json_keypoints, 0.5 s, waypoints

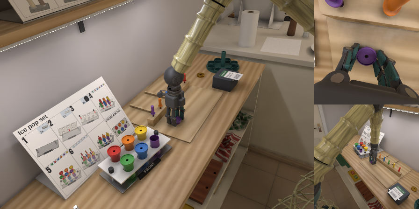R 738 -163 889, 1 0 -100, -39 -92 0, 50. Base. Camera 493 711 1616, 29 -76 -58, -95 -30 -8
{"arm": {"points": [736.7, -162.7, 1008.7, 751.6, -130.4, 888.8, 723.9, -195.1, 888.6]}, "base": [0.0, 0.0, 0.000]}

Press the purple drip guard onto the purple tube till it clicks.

{"arm": {"points": [737.6, -157.7, 1053.0, 750.6, -130.2, 933.1, 726.8, -185.8, 933.0]}}
